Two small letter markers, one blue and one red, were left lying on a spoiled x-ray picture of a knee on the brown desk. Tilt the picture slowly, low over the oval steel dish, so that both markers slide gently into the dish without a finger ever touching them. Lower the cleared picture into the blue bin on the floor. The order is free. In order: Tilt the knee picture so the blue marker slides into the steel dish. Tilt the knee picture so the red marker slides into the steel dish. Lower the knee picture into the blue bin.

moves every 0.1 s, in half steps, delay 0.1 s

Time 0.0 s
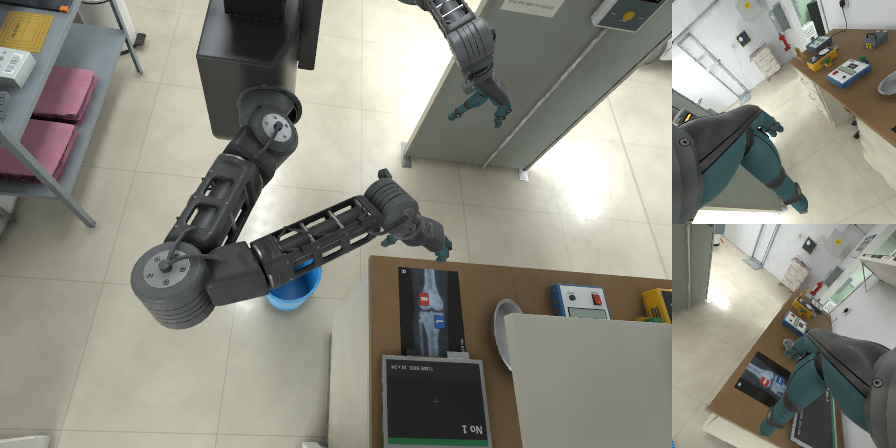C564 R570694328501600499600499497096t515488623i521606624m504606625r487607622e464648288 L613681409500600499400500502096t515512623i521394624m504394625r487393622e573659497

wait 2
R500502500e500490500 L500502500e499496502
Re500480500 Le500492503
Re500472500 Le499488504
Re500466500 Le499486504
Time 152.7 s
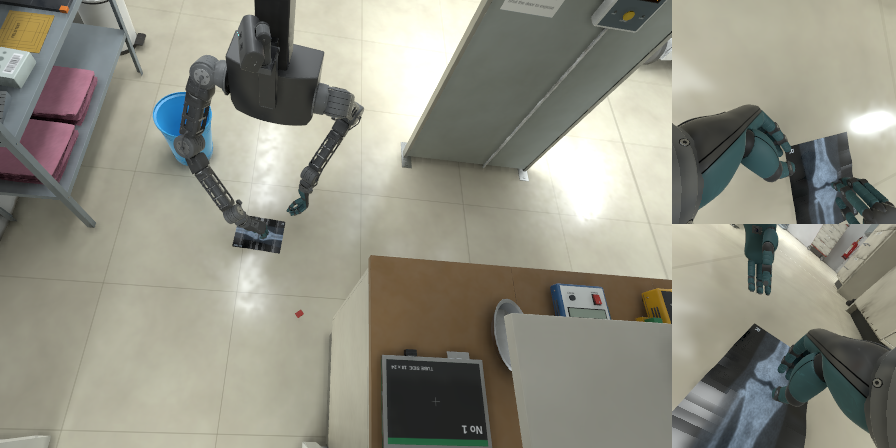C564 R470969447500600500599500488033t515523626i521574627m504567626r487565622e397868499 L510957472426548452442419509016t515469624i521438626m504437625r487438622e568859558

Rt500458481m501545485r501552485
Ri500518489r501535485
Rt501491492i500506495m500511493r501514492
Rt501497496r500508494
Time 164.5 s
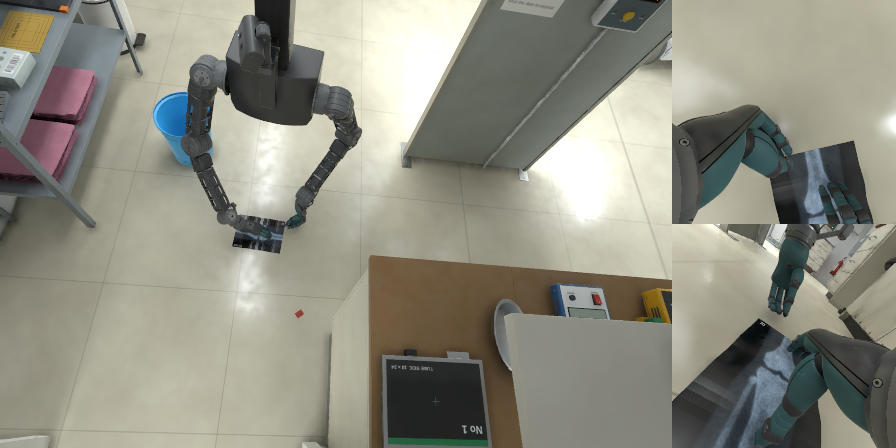C564 R467976447513599499599487489096t519478618i521614619m504615620r488615617e403871504 L508967457429563468435424494003t515462624i521444625m504445625r487444622e568871535

R497498500499500492500 L498508473511502496500
R497498500499502492500 L494512461514502495500
R497498500499502492500 L494518455514504495500
R498500499499500494500 L492520457514504495500
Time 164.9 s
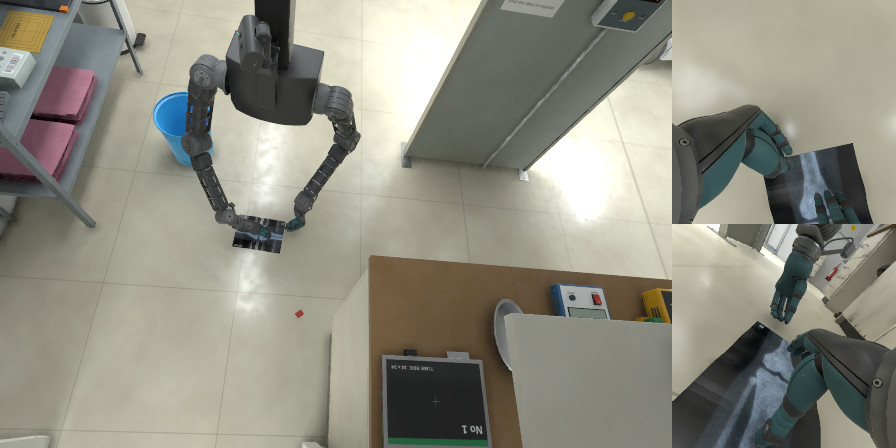C564 R467975448517599498598483489096t518479618i521614619m504615620r488615617e403871505 L508969451431567475433427489003t515462624i521444625m504445625r487444622e564874526

R500500500 L493522462514504495500e482512441
L496518472512502497500
L499512482510502497500
L500506493
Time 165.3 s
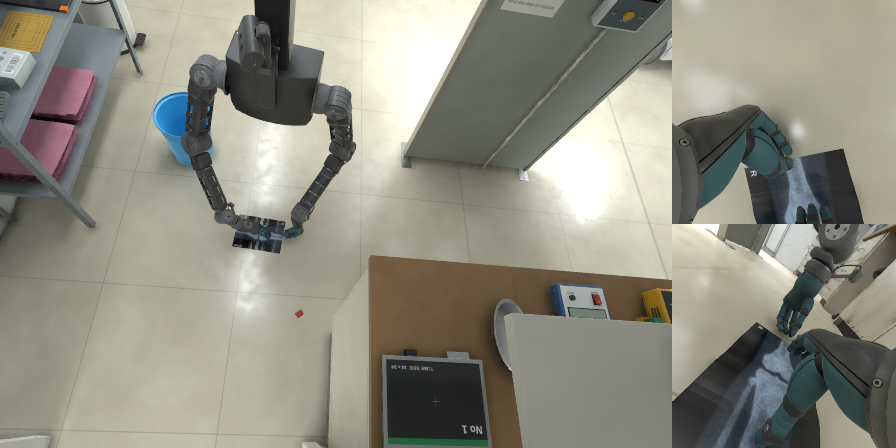C564 R467975447518598498598482489096t518479618i521614619m504615620r488615617e403871505 L507973444432571482431430484003t515462624i521444625m504445625r487444622e561876516

hold
L499500502501500498500
L500500500
hold
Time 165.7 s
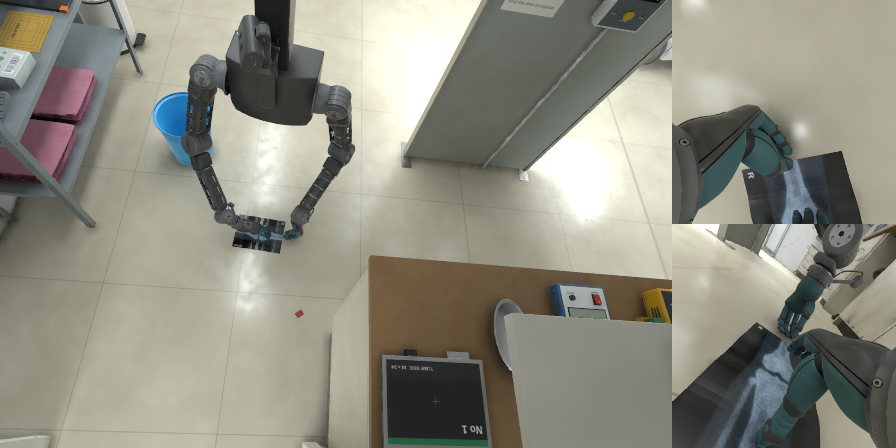C564 R467975448518598498598482489096t518478618i521614619m504615620r488615617e403871505 L506974444433572484430431483003t515462624i521444625m504445625r487444622e560876515

hold
Rt501500500
hold
L502504501
L500506503
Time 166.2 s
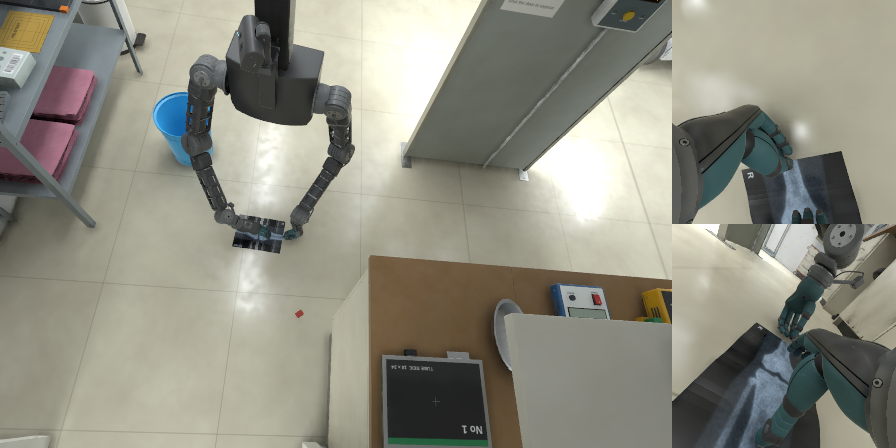C564 R467975447518598498598481489096t518478618i521614619m504615620r488615617e403871505 L507974444433572484430431483003t515462624i521444625m504445625r487444622e560876515

L499508502
L497508500
R500500500500500500500t501501500 L499498502m499499501
L497496500m499497502
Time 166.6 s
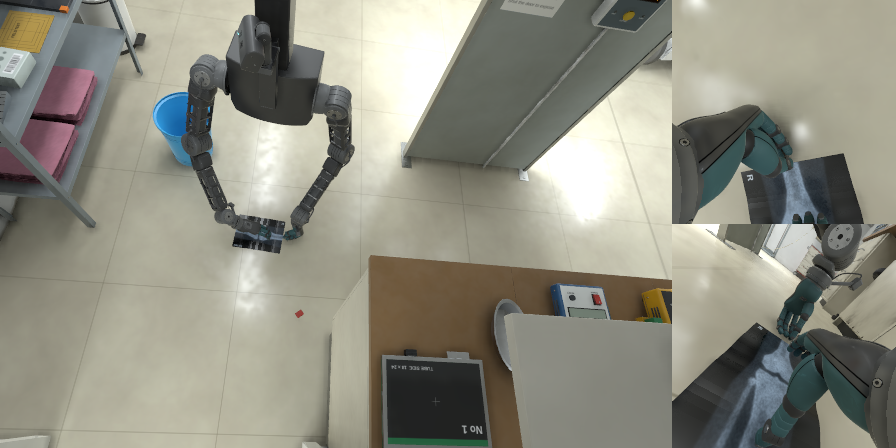C564 R467975448518598498598481489096t518478618i521614619m504615620r488615617e403871505 L507975444433572484430431483002t515462624i521444625m504447623r487444622e560876515

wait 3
Rt499500500 Lm501499500
hold
hold
R500502500t501500500
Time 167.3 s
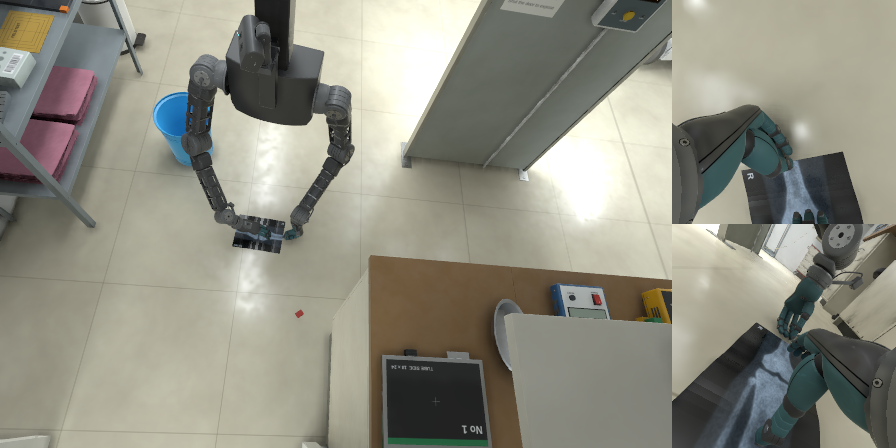C564 R467975448518598498598482489096t519479618i521614619m504615620r488615617e403871505 L507974444433572484430431483003t515462624i521444625m504445625r487444622e560876515

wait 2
L498502499
L497502500
Rt499500500 L494502501m499499501
Rt501500501 L487502500m499498501
Rt499500501 L482502501
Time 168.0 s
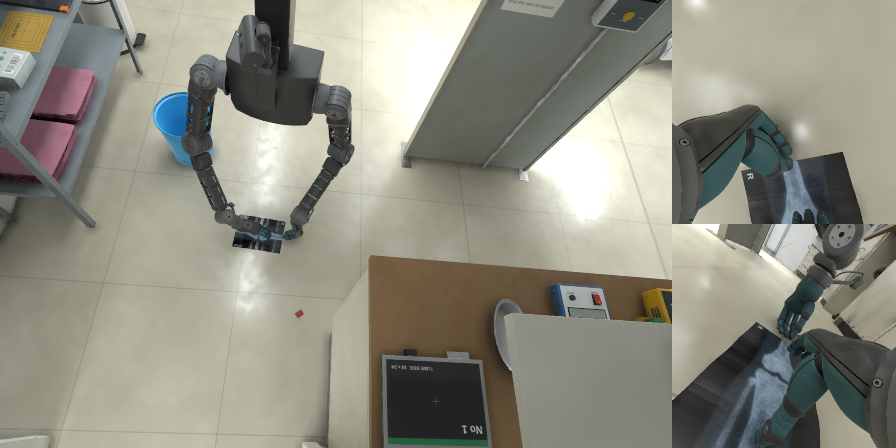C564 R467975447518598498598482489096t519479618i521614619m504615620r488615617e403871505 L507975444433572484430431483003t515462624i521444625m504445625r487444622e559876515

Rt501500501 L478502503
Rt499501500 L476502505m500498501
L474502505
Rt498502500 L474502505
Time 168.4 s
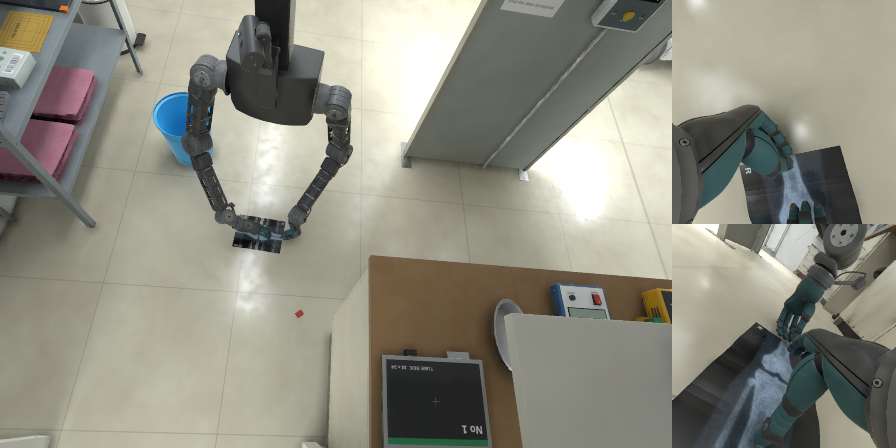C564 R468975447518598498598482489096t519478618i521614619m504615620r488615617e403871505 L504975444433572484430431483003t515462624i521444625m504445625r487444622e557877515

Rt499501500 L474502505
Rt499501500 L475502504m500498501
L475502504
Rt500501500 L478502503m500497501
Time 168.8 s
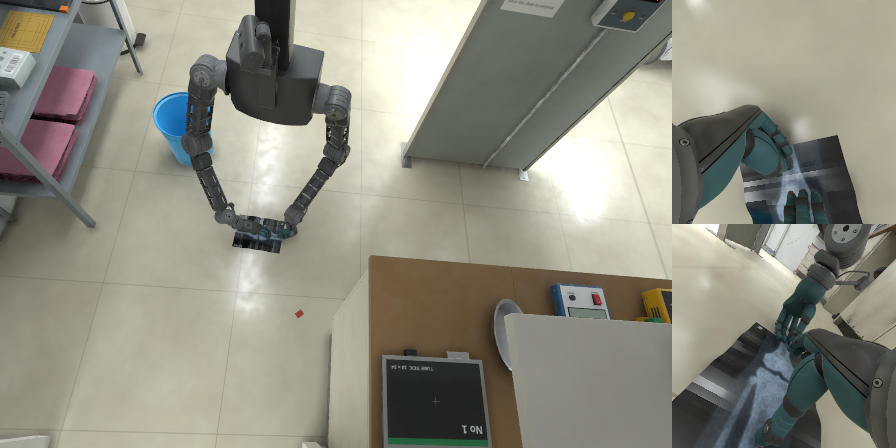C564 R467975447518598498598482489096t519479618i521614619m504615620r488615617e403871505 L499975445433572484430431483003t515462624i521444625m504445625r487444622e555877515

L483502502
L488502503
Rt500500501
Rt501500501 L493502502
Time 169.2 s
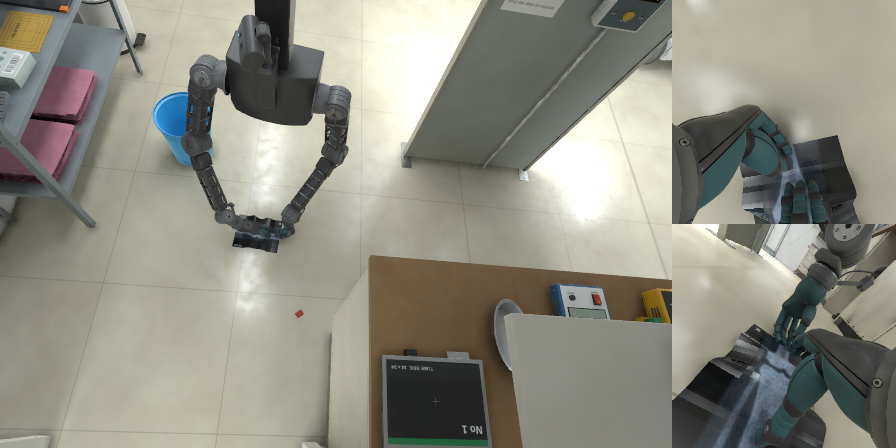C564 R467975447518598498598482489096t519479618i521614619m504615620r488615617e403871505 L496975445433572484430431483003t515462624i521444625m504445625r487444622e553877515

hold
Rt499501500
Ri502501500m500500502r498502500
hold
Rm500500502r499502500
Ri500502500m500503501r500503500 Lm500497502
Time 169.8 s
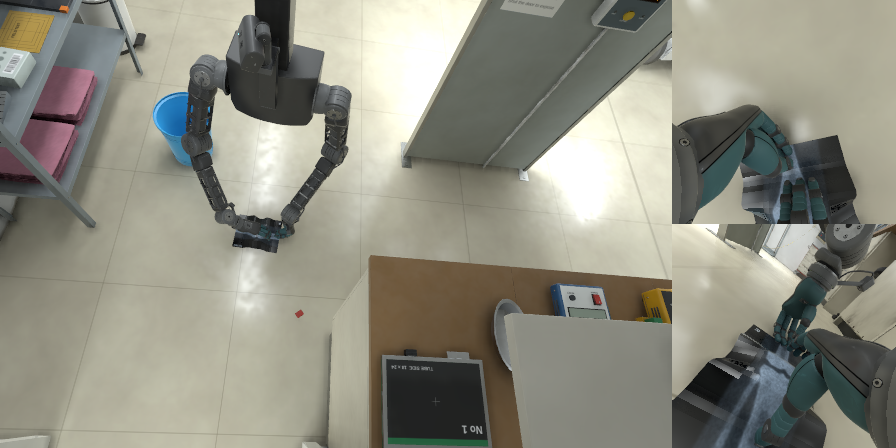C564 R467975447518598498598482489096t519479618i523616619m504615622r486617617e403871505 L496975445433572484430431483003t515462624i521444625m504445625r487444622e552877515

hold
Ri500503499m500504500r500503499
Ri500504498m500504500r500503499
Rm500505499 Lm499497501
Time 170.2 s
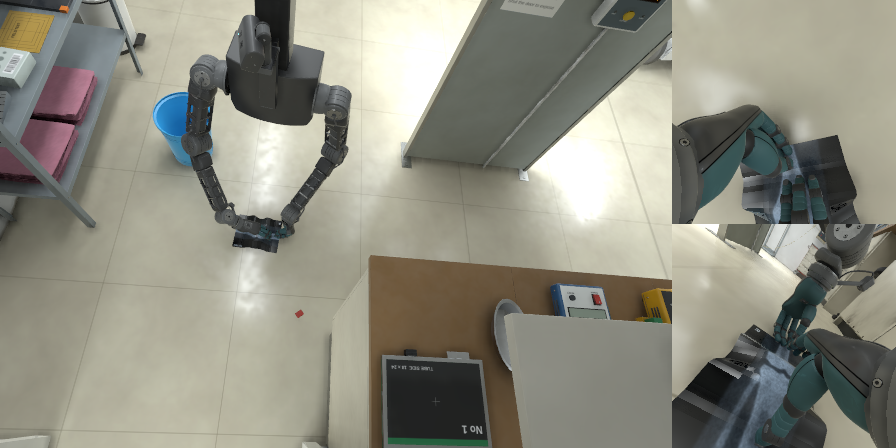C564 R467975447518598498598482489096t518479618i523619618m504620622r486621616e403871505 L496975445433572484430431483003t515462624i521444625m504444626r487444622e552877515

Rm500505499
hold
hold
Lm500497500
R498502503500500500500
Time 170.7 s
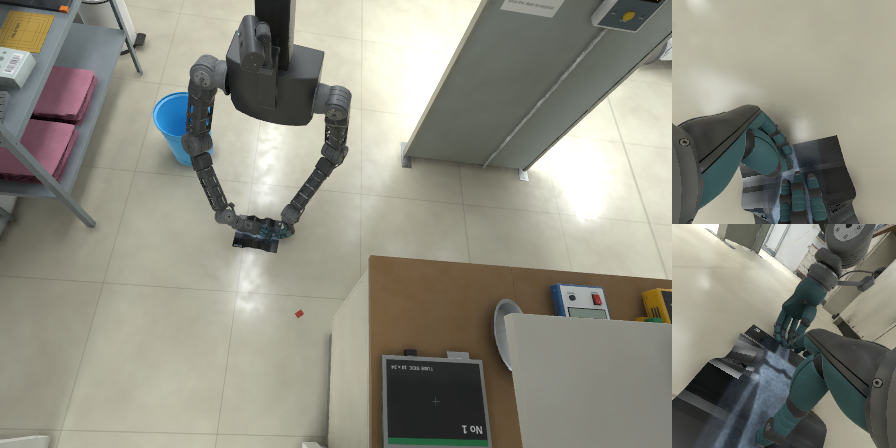C564 R467975447518598498598482489096t518479618i523621617m504625621r486623615e403871505 L496975445433572484430431483003t515462624i521444625m504444626r487444622e552877515

R499504502500500503500
R499506502500500507500
R500508500500500510500 Lm500498501
R499508502502500511500
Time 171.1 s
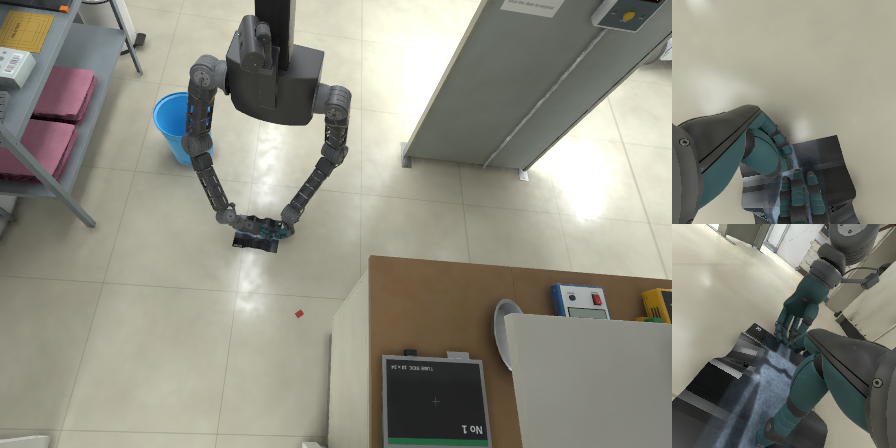C564 R467976447513599498598487489096t518479618i523621617m504625621r486623615e403871504 L496975445433572484430431483003t515462624i521444625m504444625r487444622e552877515

R500508503503500512500 Lm500498502
R500508503502500511500
R500506500501500508500
R500504500501500506500
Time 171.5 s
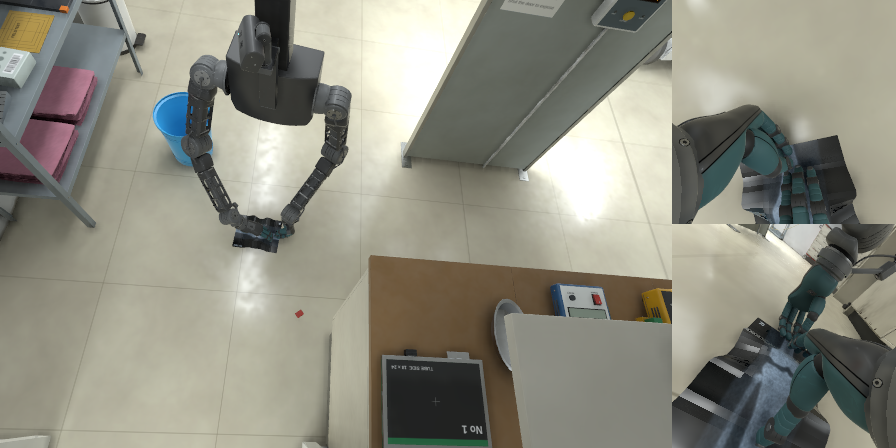C564 R468977447505600499599495489096t518479618i523621617m504625621r486623615e404870502 L496975445433572484430431483003t515462624i521444625m504444626r487444622e552877515

R499504502502500504500
Lm500497501
R499500502500500500500
hold
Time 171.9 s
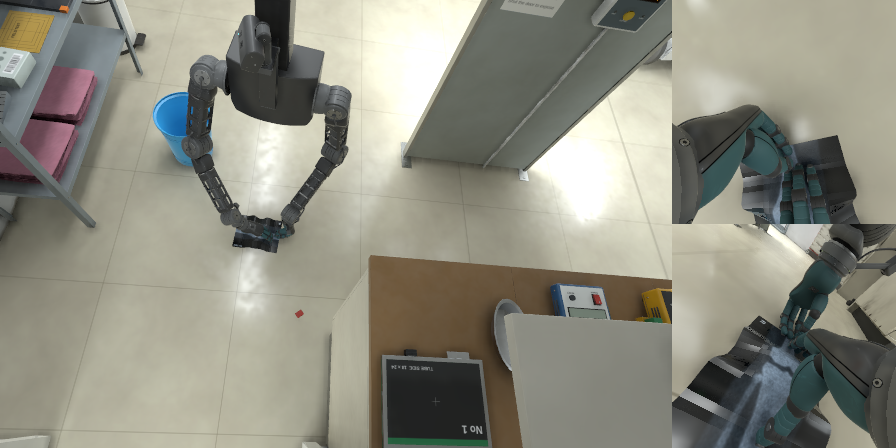C564 R468978447503600500599497489096t518479618i523621617m504625621r486623615e404870501 L496975445433572484430431483003t515462624i521444625m504444626r487444622e552877515

hold
R497502500
Lm499497500
L499498502
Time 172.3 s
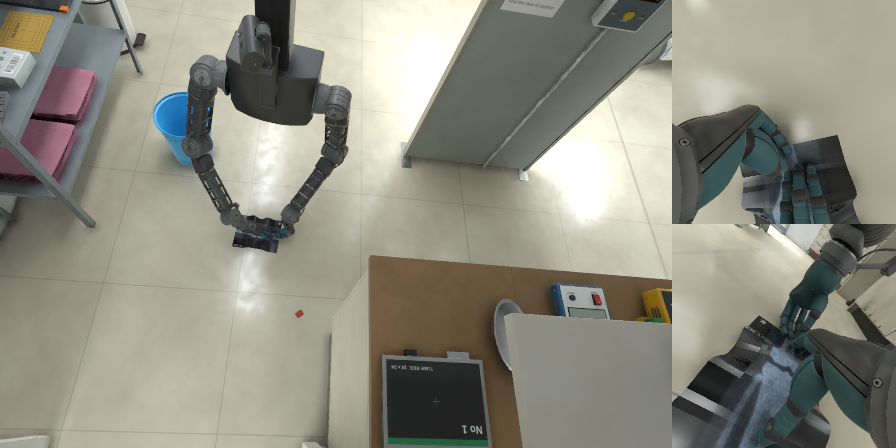C564 R468978447503600500599497489096t518479618i523621617m504625621r486623615e404870501 L496975445433572484430431483003t515462624i521444625m504444626r487444622e552877515

L498492503e511498498
L503484510e524496505
L514474515m500501500
R502500501 L528472526m501502500
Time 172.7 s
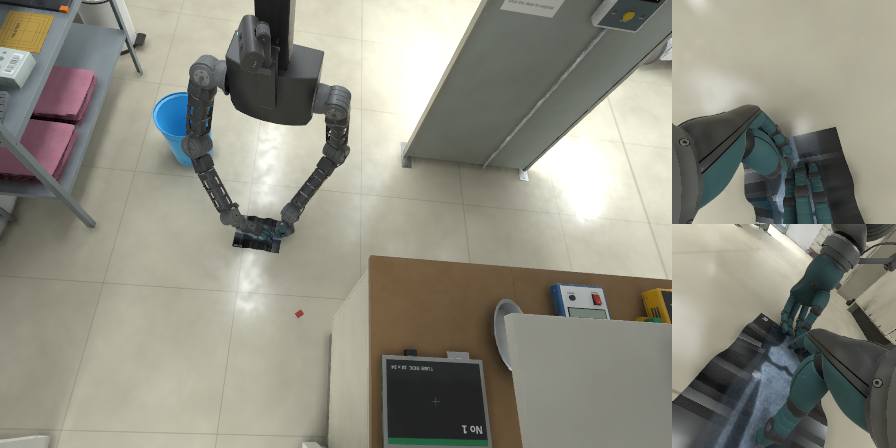C564 R467978447503600500599497489096t518479618i523621617m504625621r486623615e404870501 L496972446433572484430431483005t515462624i521444625m503442626r487444622e555877515

L539474534m501503500
L544478541
L545482544
L543488542
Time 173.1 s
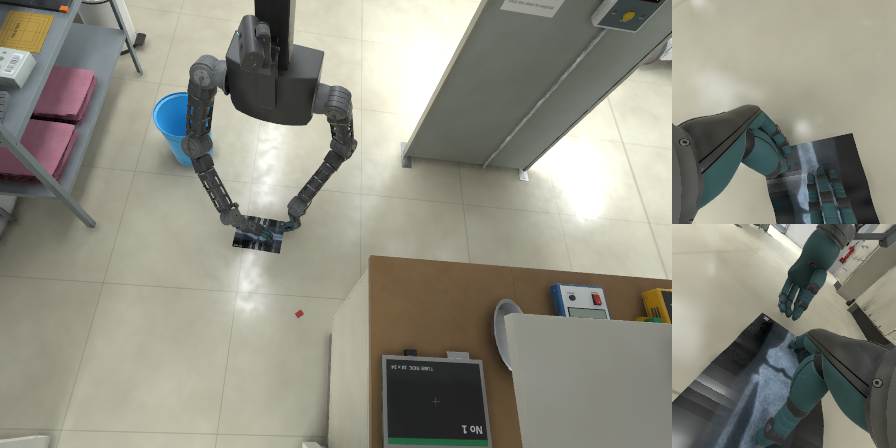C564 R467978447503600500599497489096t518479618i523621617m504625621r486623615e404870501 L504967453433572484430431483003t515462624i521444625m504444626r487444622e563875522

L540492537
L531494528
L520496520
L512498511e516492505
